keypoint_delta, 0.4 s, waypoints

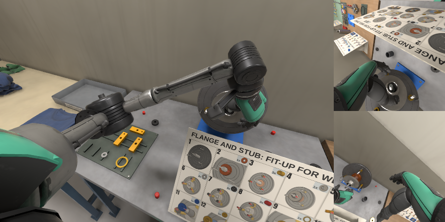R 336 -30 265, 0 100 0, 43 0 90, 96, tips 15 -12 123, 21 106 124, 4 106 125, -13 107 122, -28 104 102. L 202 305 341, -7 72 69, -77 -48 43, 70, tips 15 -4 124, 23 -89 125, 6 -89 125, -10 -41 66, -21 -39 60. Base. Head 26 39. Camera 564, -1 65 76, 100 1 0

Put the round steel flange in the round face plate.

R500499499 L500514502518470524482506500t500500500i500500500m500500500r500500500l500500500 B500500501
